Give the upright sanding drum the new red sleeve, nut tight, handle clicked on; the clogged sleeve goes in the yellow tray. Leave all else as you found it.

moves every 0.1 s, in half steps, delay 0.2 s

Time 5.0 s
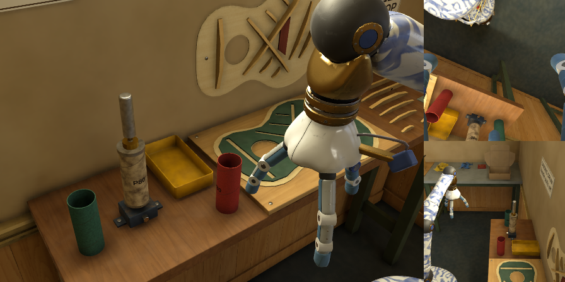C537 R536600347499600500414500449142t500418647i571541647m429541647e603580363

hold
R500496500
R500488500e500490500
R500478500e502476500
R500470500e504466500
R500462500e500462500
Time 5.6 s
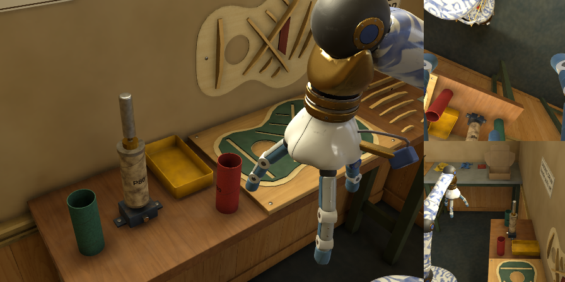C537 R536598347499600500414500449142t500418647i571541647m429541647e603580363

R500450500e494460500
R500446500e496458498
R500450500e500456498
R502456500e502456500
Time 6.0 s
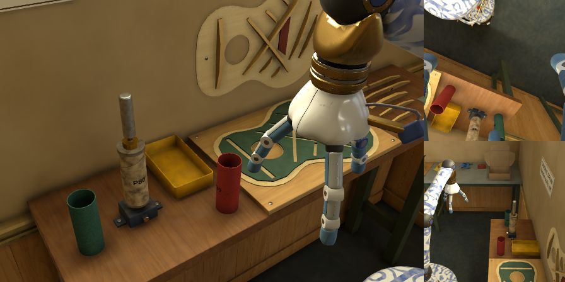C537 R536588347499600500414500449142t500418647i571541647m429541647e602572363

R500456500e502456500
R500454500e500456500
R500454500e500456502
R500452502e502456500
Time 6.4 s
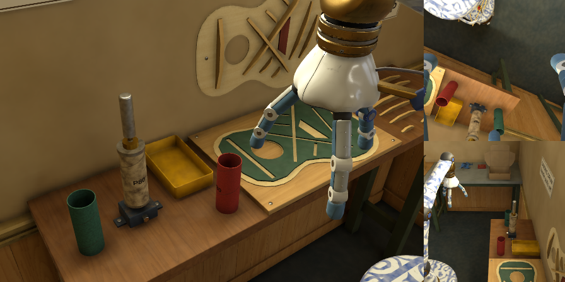C537 R536578347499600500414499449142t500418647i571541647m429541647e602562363

R500452502e502456500
R500454500e500456500
R500454500e500456500
R500456500e500456502
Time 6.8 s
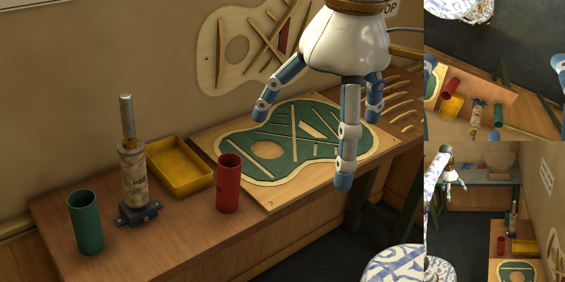C537 R536568347499600500414499449142t500418647i571541647m429541647e603552363

R500456500e500456502
R500452500e502456500
R500452500e502456500
R500454500e500456500
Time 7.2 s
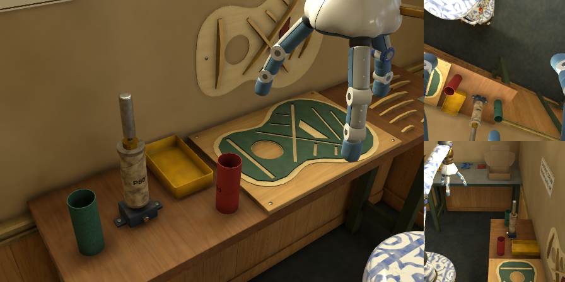C537 R536558347499600500414499449142t500418647i571541647m429541647e602542363

R500458500e500456502
R500464500e504456502
R500472500e508460502
R500482500e506476500
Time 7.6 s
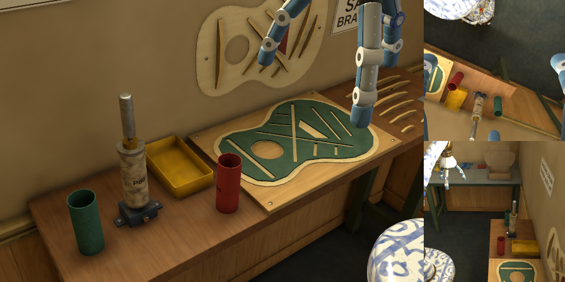C537 R536549347499600500414500449142t500418647i571541647m429541647e602532363

hold
hold
hold
hold
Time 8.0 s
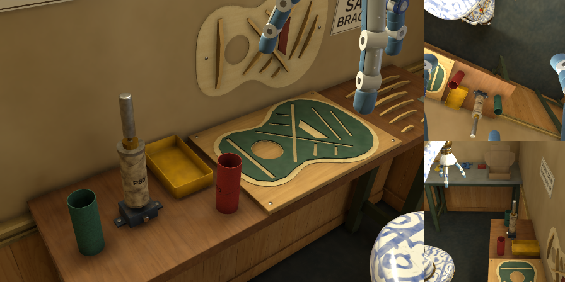C537 R536546347499600500414500449142t500418647i571541647m429541647e603526363

R502498500 B500501500
B502506501
R500498500 B505514503
B508524505
B510532507
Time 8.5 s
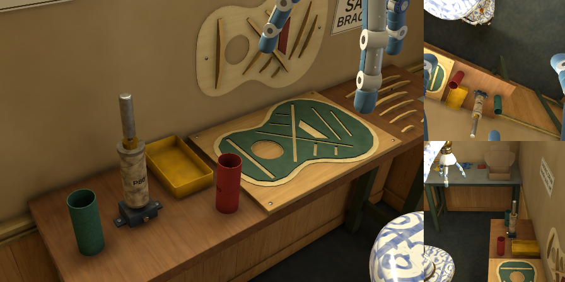C537 R536546347499600500414499449142t500418647i571541647m429541647e603526363

B513540508
B515546509
B516550510
B517553511
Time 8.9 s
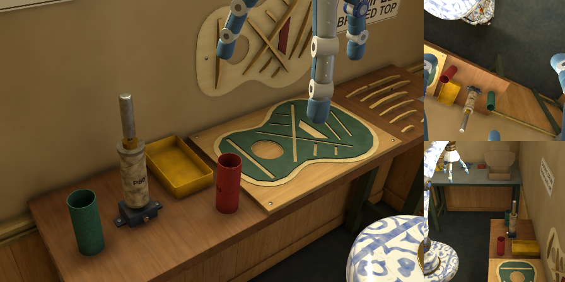C537 R522546342499600500415500447142t500418647i571541647m429541647e588526359

B517554511
B517553510
B516549510
B514544509
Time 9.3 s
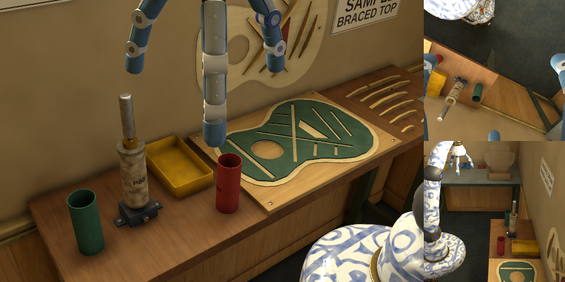C537 R498546333499600500417500444142t500418647i571541647m429541647e565526352

B512539508
B510532506
B508524505
B505514503
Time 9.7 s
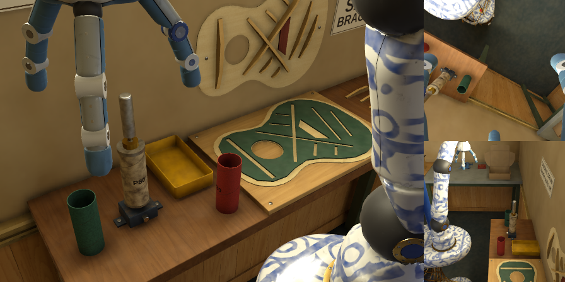C537 R479546324500600500418500442142t500418647i571541647m429541647e544526345

hold
hold
hold
hold
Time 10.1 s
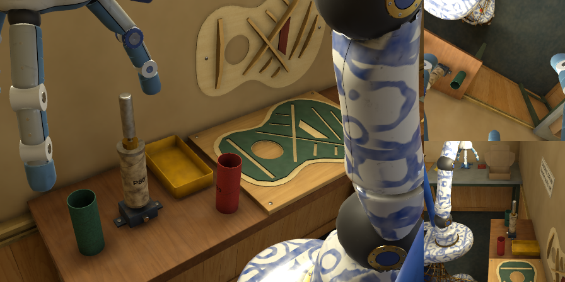C537 R471546321500600500419500441142t500418647i571541647m429541647e537526343

R497504512500502500500t500501500i499500500m501500500
R499510528500506498500t500507500i494497500m506497500
R498518552500512498500t500512500i490494500m510494500
R493526572500516500500t500511500i491494500m509494500
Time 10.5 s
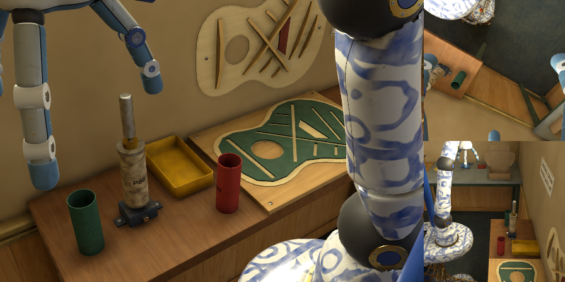C537 R472546322499600500419500442142t500418647i571541647m429541647e538526343

R494530586500520500500t500509499i491495499m509495499
R494534594500524500500t500506500i491495500m509495500
R493536598500526500500t500505500i490495500m509495500
R493536596500526500500t500505500i490494500m510494500
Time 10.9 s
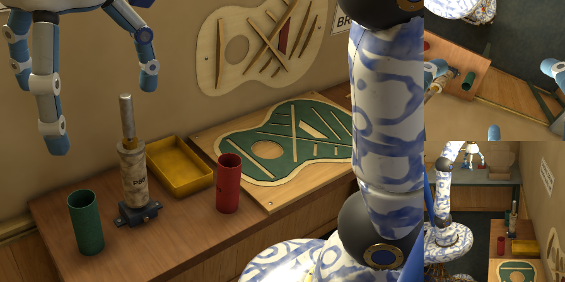C537 R471551336500600500412500452121t500432647i559534647m441534647e542525346

R491534596502526502500t500507500i490494500m510494500
R491534598502528502500t500508500i490494500m510494500
R493536596502526500500t500508500i490494500m510494500
R493536596502526500500t500508500i490494500m510494500
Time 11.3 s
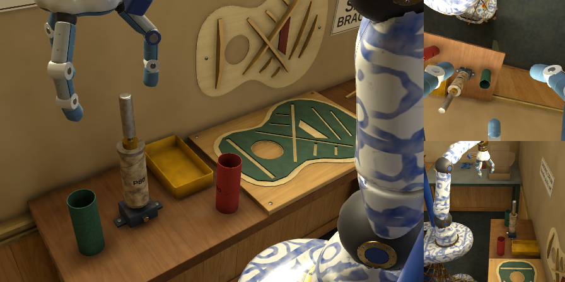C537 R469559358500600499405500470098t500439647i547528647m452528647e545525349

R491534596502526500500t500508500i490494500m510494500
R491536598502526500500t500508500i491495500m509495500
R491536598502526500500t500510500i495497500m505497500
R491536596502526500500t500512500i496498500m504498500
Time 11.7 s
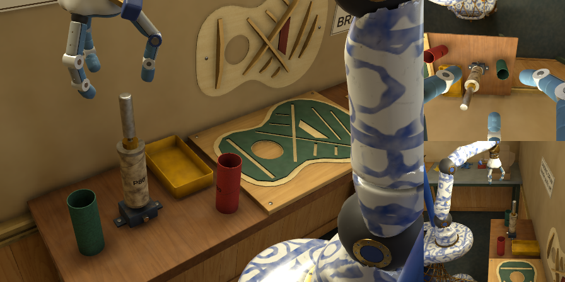C537 R467567379500600499401500489074t500449647i536521647m464521647e541526354

R494536594500526500500t500512500
R494536594500526500500t500511497i484491494m516491494
R494534588502522500500t500502500i499500500m501499500
R494530578502518500500t500501500
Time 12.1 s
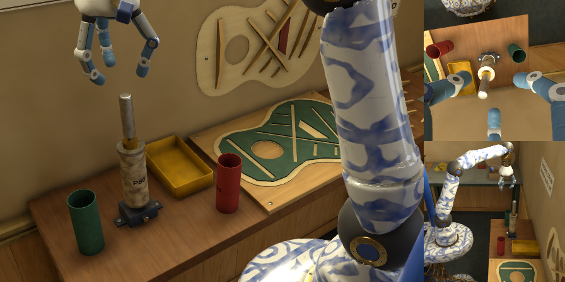C537 R466575400500600499400500509056t500462647i530517647m470517647e535529362

R495520556502512502500t500499501i507504502m493504502
R496512536502508502500
R499504516502504500500
Ri501500500
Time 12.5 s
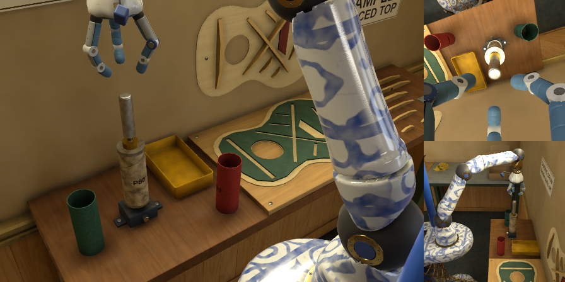C537 R464582417500600499403500523050t500466646i528517646m472516646e529533370

hold
hold
hold
R500510490t500502500i498499500m502499500
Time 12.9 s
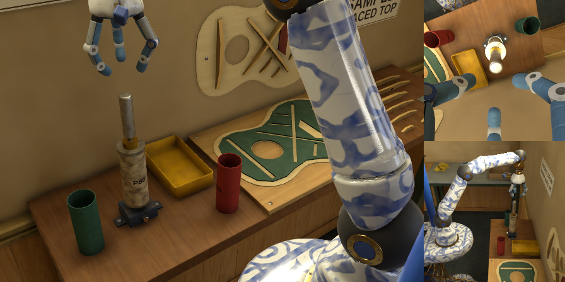C537 R464582419500600500403500525052t500466646i529517646m471517646e528534372

R501522484t500508500i493496500m507496500
R501546484t500511500i490494500m510494500
R500568492t500511500i490494500m510494500
R500580496t500511500i490494500m510494500
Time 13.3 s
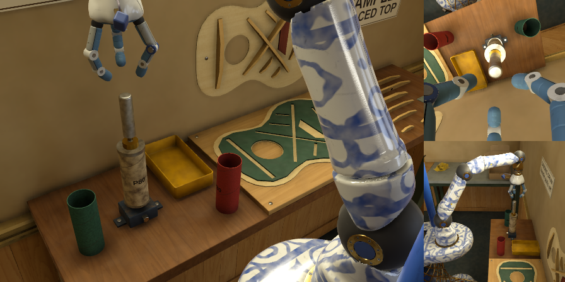C537 R464585417500600500403500525047t500469646i527516646m473516646e529533370

R502578498t500511500i490494500m510494500
R502560500t500504500i497498500m503498500
R500538500t500513492i482490488m519489488
R498520500t500526482i466480470m535481470
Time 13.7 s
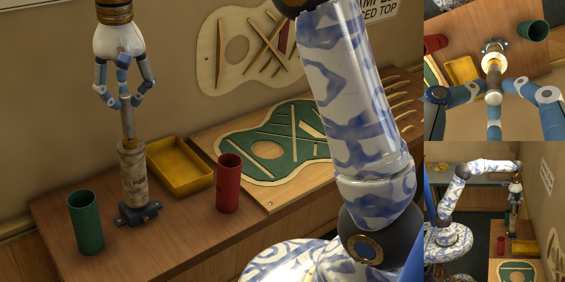C537 R464601416500600500403500525022t500482647i516509647m483510647e530533369

Rt500538469i456475450m545476450
Rt500538469i456475449m545476449
Ri456475450m544476450
hold
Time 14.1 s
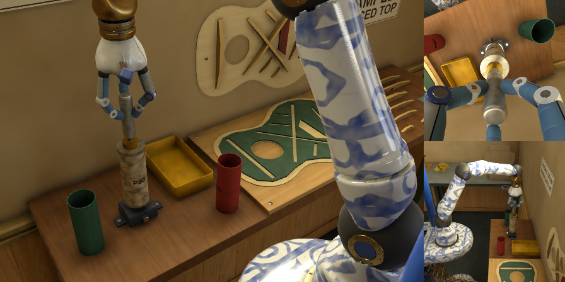C537 R464606416500600500403500525017t500484645i515508645m485508645e530533370

Rt500536471
R498502500
R498494500
R498484500
R500464500
R500442498
R506444492500504500500t500532476i460475458m543480458
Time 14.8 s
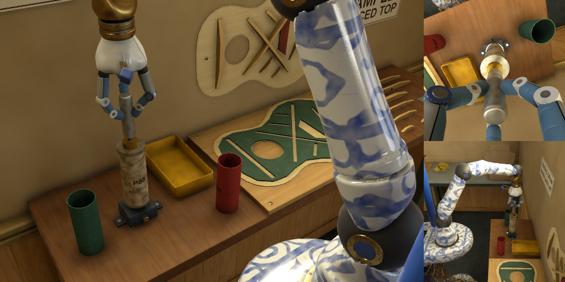C537 R464605416500600500403500525017t500484644i515509645m485507645e530533370

R517454485500508500500t500527482i465475467m541486467
R533488470500516500500t500524485i469473469m541491470
R548528456500524500500t500525483i466467461m544496466
R552562452500532500500t500520484i471477465m536491468
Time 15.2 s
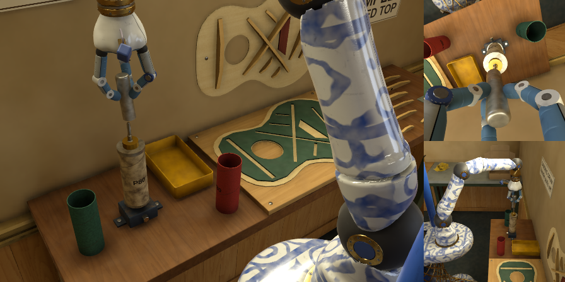C537 R466594414500600500404500527016t500488642i511515645m483497643e532531368

R550582454498534500500t500524481i473476464m539489462
R544592458498536498500t500486509i519501512m496514508
R527566473500524498500t500487512i524500517m498517510
R510526490500510500500t500497505i510492508m513509499
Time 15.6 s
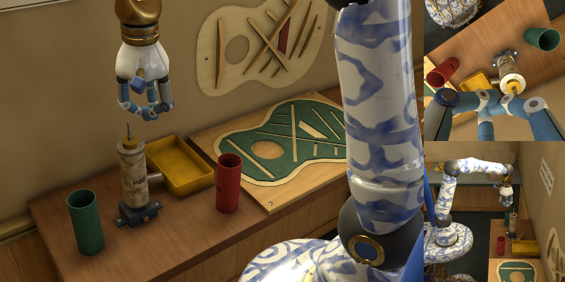C537 R476606405499600500412499548005t500502635i486505630m492488637e542526359

Rt500494505i513504509m501507503
Ri507500503m500504501
R500500500i507500503m500504501
Rt500499500m502504500
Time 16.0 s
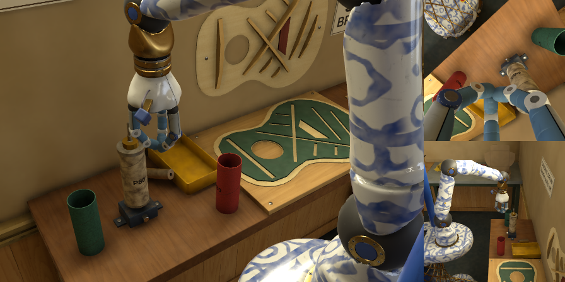C537 R480614401500600500418500557000t500492645i502505644m490500646e543526358

Rm501502500
hold
hold
hold
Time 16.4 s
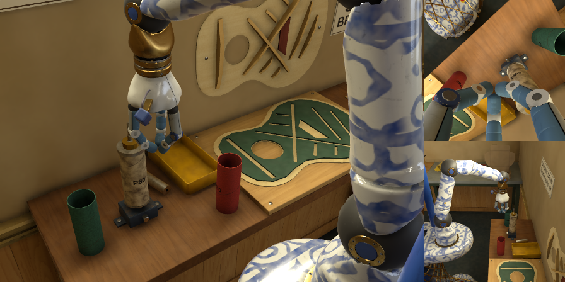C537 R480614401500600500418500557005t500489646i509505647m491505646e543526358

hold
hold
hold
R492492508500514500500t500495500i505503500m496503500
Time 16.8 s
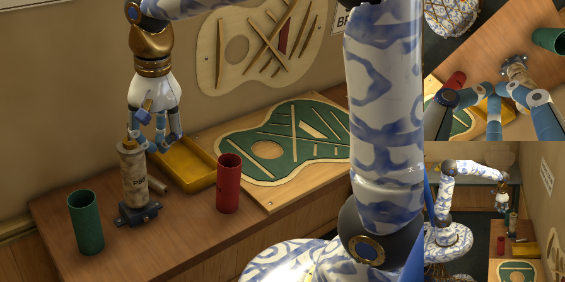C537 R480614401500600500418500557005t500490646i509505647m491505646e543526358

R479484519500528500500t500489500i510506500m491506500
R464476534500542500500t500485500i514508500m486508500
R456468544500550500500t500488500
R452468548500554500500
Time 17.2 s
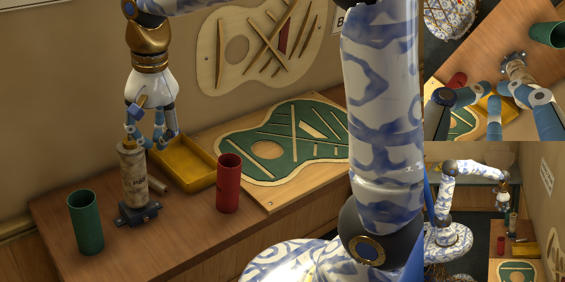C537 R478613403500600500424500565013t500485646i512507646m488507646e541526359

R452474546500552500500
R460486536502544500500
R475498525502534500500
R489502512500520500500
